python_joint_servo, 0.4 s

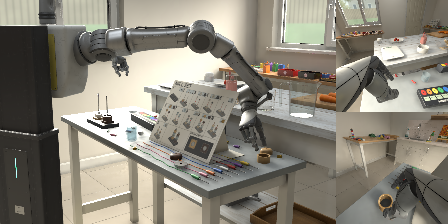R joints 62 92 -124 59 -77 74 -2, 241 -839 65, -11 -46 -88, -97 23 0, 41, tips 12 11 134, 16 90 135, 7 47 80, -11 43 71. L joints 70 45 -59 86 91 -51 30, 747 54 241, -25 -43 -87, -87 49 1, 16, tips 15 -28 134, 16 -74 136, 6 -47 80, -11 -43 71. Torso joints 724. Base. Camera -1281 -1116 529, 89 39 -22, 40 -92 0
right.servo_j([1.076, 1.605, -2.168, 1.026, -1.337, 1.292, -0.039])
right.gripper.move(0.041)
right.move_thumb(0.012, 0.011, 0.134)
right.move_index(0.016, 0.090, 0.135)
right.move_middle(0.007, 0.047, 0.080)
right.move_ring(-0.011, 0.043, 0.071)
left.servo_j([1.230, 0.783, -1.025, 1.497, 1.583, -0.889, 0.532])
left.gripper.move(0.016)
left.move_thumb(0.015, -0.028, 0.134)
left.move_index(0.016, -0.074, 0.136)
left.move_middle(0.006, -0.047, 0.080)
left.move_ring(-0.011, -0.043, 0.071)
torso.move(0.724)
base.move(0.000, 0.000, 0.000)

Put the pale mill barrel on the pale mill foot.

right.servo_j([1.021, 1.570, -2.162, 0.963, -1.296, 1.265, -0.074])
left.servo_j([1.231, 0.782, -1.025, 1.496, 1.582, -0.889, 0.533])
left.gripper.move(0.015)
left.move_index(0.016, -0.073, 0.136)
